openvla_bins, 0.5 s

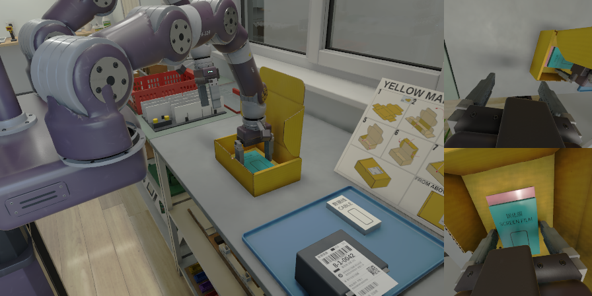R 103 41 981, 6 88 48, 89 -26 37, 92. L -40 -154 1083, 17 95 28, 42 18 -89, 94. Base. Camera 1323, -6 -88 -48

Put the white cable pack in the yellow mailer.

117 85 96 128 128 128 250 128 128 128 128 128 128 255 128 128 128
